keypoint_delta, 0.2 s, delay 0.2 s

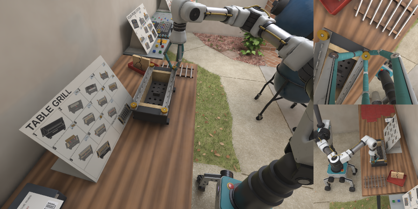R 113 466 777, 0 100 0, 97 0 -25, 21, tips 0 -17 199, 15 8 199, -15 8 199. Base. Camera 1462, 2 70 71, 100 -3 0

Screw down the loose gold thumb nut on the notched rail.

R500500500533500515469500485t500519493i474486489m525486489 B500500500
